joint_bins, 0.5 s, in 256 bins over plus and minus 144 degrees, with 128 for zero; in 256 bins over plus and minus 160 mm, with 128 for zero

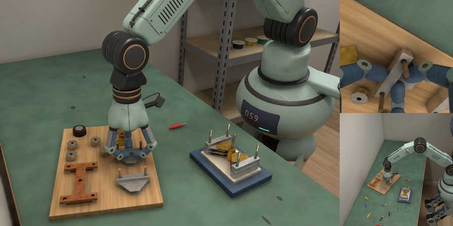R joints 4 37 84 4 48 -64, 553 -29 25, 2 4 -100, 53 85 5, 17, tips 0 -21 132, 15 9 132, -8 7 133. Torso joints 223. Base. Camera 890 457 497, -59 -62 -52, -74 67 3

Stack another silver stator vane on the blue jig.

127 121 130 127 133 128 0 128 132 127 124 126 126 131 127 126 128 128 128 128
